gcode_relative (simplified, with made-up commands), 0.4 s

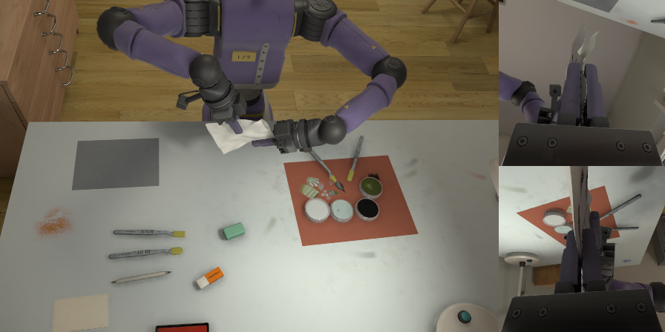R 371 -61 181, 8 42 -91, -98 17 0, 2. L 373 -11 131, -16 -89 -42, 98 -8 -19, 3. Camera 983 -156 958, -54 12 -83, 8 99 9

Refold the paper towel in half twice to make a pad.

T1 G91 G1 X0.0 Y0.0 Z0.0 A0.0 B0.0 C0.0 S2.3
T2 G91 G1 X-14.8 Y0.2 Z4.8 A7.8 B25.1 C14.0 S6.4
